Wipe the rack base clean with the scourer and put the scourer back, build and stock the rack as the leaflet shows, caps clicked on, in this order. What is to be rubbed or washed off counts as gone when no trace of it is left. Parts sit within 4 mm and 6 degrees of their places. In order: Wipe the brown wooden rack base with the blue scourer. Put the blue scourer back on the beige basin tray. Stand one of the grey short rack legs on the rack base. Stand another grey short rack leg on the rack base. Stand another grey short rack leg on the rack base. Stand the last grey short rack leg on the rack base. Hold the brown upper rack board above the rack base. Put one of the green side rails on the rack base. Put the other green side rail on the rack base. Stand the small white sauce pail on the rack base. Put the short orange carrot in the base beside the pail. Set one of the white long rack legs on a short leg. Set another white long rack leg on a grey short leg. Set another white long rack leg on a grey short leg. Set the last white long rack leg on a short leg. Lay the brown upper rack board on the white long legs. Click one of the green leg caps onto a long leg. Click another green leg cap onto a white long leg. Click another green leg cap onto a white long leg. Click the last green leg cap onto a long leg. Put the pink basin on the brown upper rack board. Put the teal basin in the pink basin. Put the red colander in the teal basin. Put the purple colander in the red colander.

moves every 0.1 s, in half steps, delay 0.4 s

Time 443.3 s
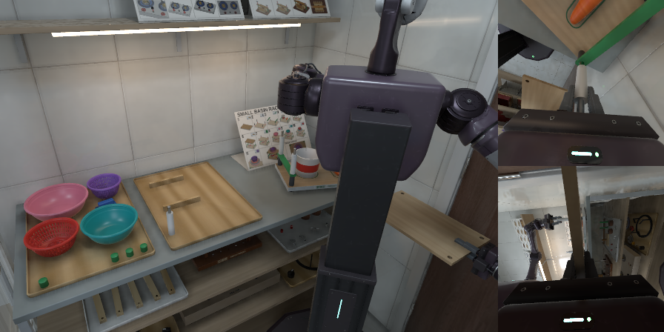C528 R687693475449500586500600500012e686608415 L635658585527594480559500580023e551574565

hold
L497500497
L499504496500500498500
L499508496
L498510498500500498500
L498510498
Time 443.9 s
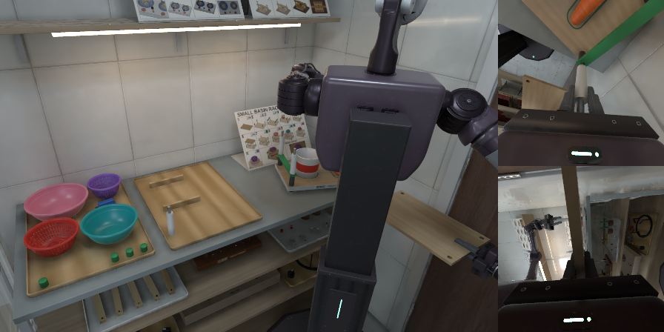C528 R687692475449500586500600500012e686608415 L635658585527594480559500580023e551574565

L498508498
L498508498
L497508497
L495510497
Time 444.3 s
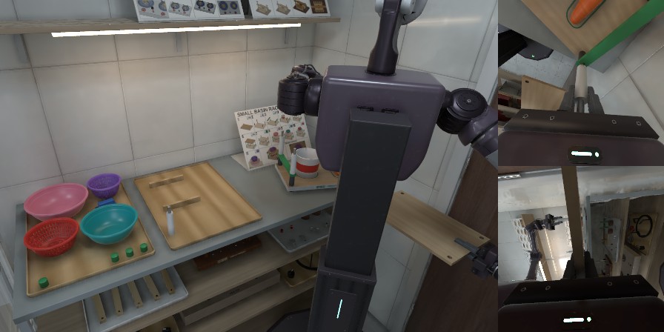C528 R687692475449500586500600500012e686608415 L635660585528594479559500580023e551576565

L496510499
L498510498
L497508497
L497506497
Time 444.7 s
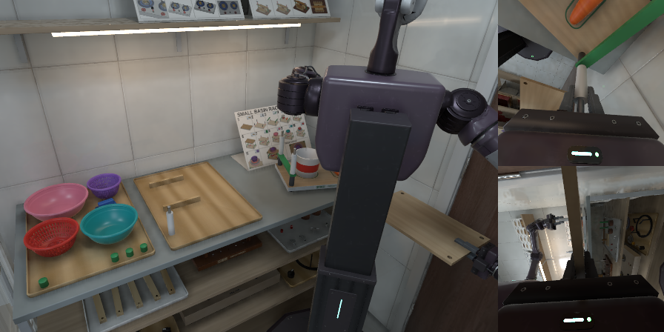C528 R687692475449500586500600500012e686608415 L635662585528594479559500580023e551577565

hold
hold
hold
L498504498500500498513
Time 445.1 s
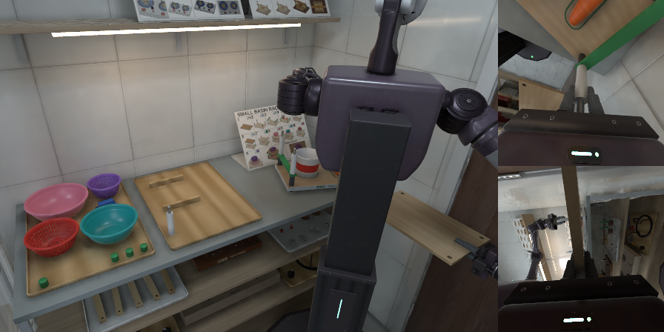C528 R687692475449500586500600500012e686608415 L635664585528594479559500580023e552578565

hold
hold
hold
hold
L495490497
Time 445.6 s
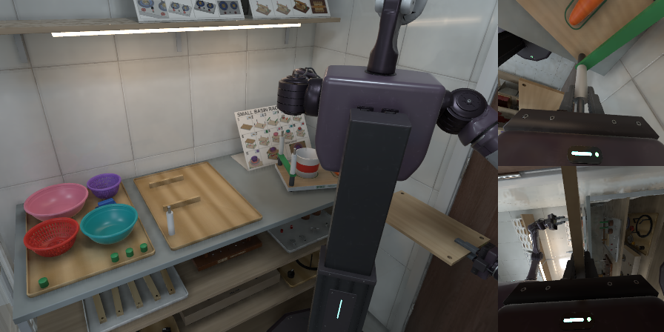C528 R687693475449500586500600500012e686608415 L635664585529593479559500580030e552578565

L495466497
L493442497500500500508
L487436495500502500500
L481438490e479466505
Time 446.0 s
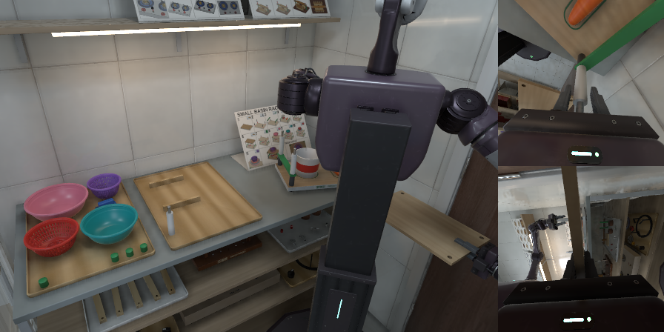C528 R687692475449500586500600500012e686608415 L635664585529593479559499580036e551578565

L472446486e471468506
L462454484500502500500
L443472474498504498500
L424492463496506499500
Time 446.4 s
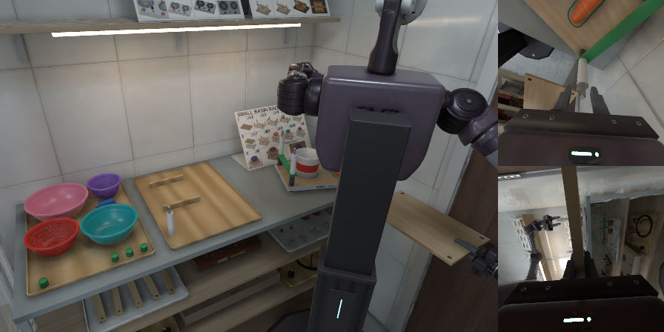C528 R687692475449500586500600500012e686608415 L633652584529593479560499580036e547571566

L411504458496508499500
L404508454497508497500
L399510453497508497500
L401510452496508499500
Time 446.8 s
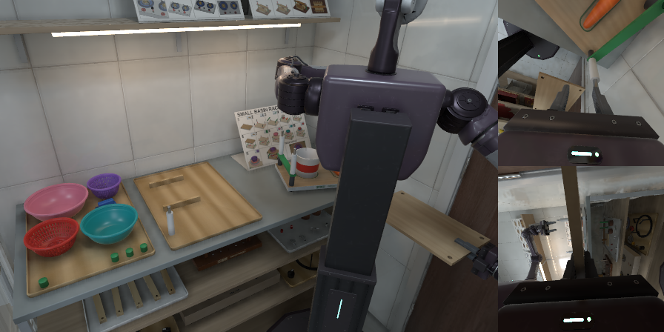C528 R687693475449500586500600500012e686608415 L622646578529593477562500578044e533569567

L402512454496508499500
L402512454498508498500e412502462
L402510454498506498500e415498459
L402510454495506497500e418500453
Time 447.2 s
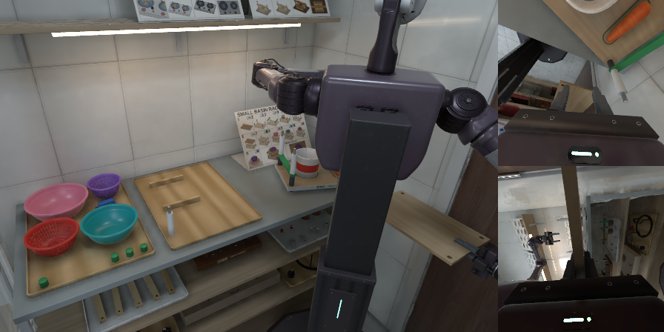C528 R686692475449500586500600500012e686608415 L601648568529592474567500575044e511572563

L399512453495508497500e419498446
L399512453496508499500
L402510454496508499500
L404510454498508498500
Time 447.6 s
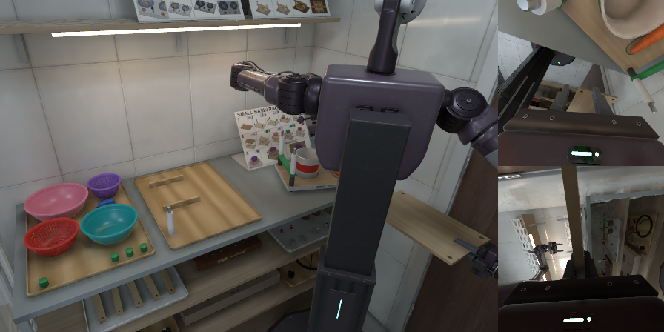C528 R687692475449500586500600500012e686608415 L580650558530591471570500571044e491572553

L402510454498508498500
L402510454496508499500
L402512454496508499500
L402512454498508498500
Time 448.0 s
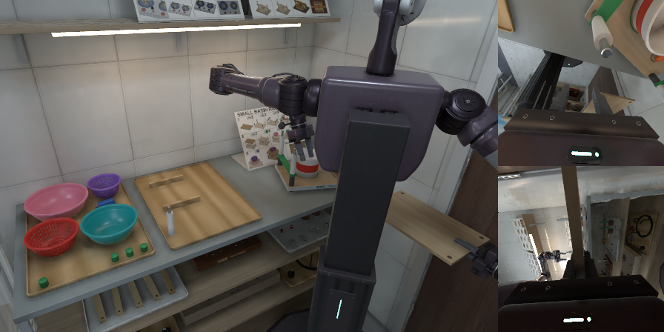C528 R686692475449500586500600500012e686608415 L558653548529590467574501567044e475572537

L402510454498506498500
L401510452498506498500
L404512454498508498500
L404512454496508499500e487472433
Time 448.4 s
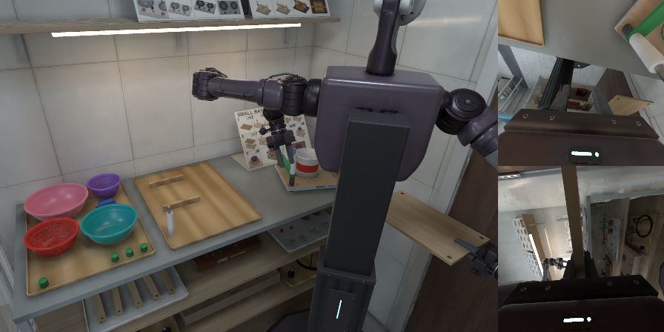C528 R686692475449500586500600500012e686608415 L537655538528589463578501562044e464571517

L402512454496508499500e496460446
L402512454498508498500e499452451
L402510454498508498500e504448464
L402510456498508498500e508444482
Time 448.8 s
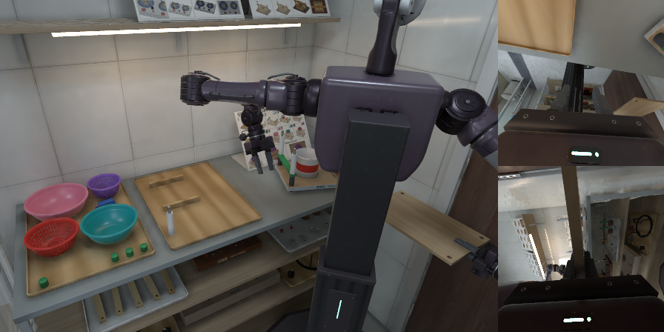C528 R686692475449500586500600500012e686608415 L516658527528587460581501558044e460568499

L404510456498508498500e512444497
L404510456498508498500e510452500
L402512456498506498500
L402512454498506498500
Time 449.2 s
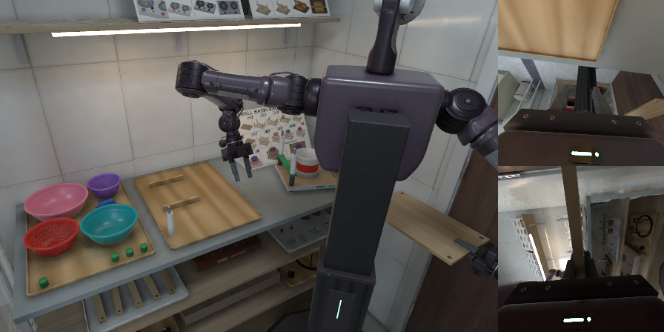C528 R686692475449500586500600500012e686608415 L494660517527586456585500553044e461556491

L404512454498508498500
L402510454498508498500
L404510454496508499500
L404512454496508499500
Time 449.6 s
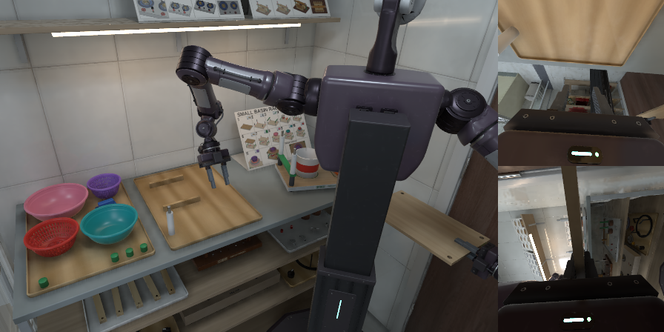C528 R686692475449500586500600500012e686608415 L473663507526584453587500549044e462549491

L404514456498508498500
L409516457498506500500
L424518463498506500500
L445516473
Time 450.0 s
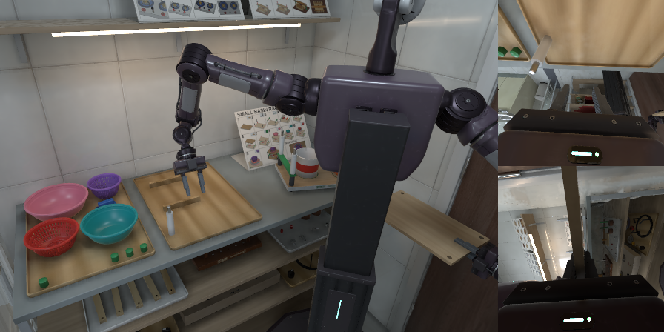C528 R686692475449500586500600500012e686608415 L451666497525583449590500544044e462549495

L470510486500502500500
hold
hold
hold
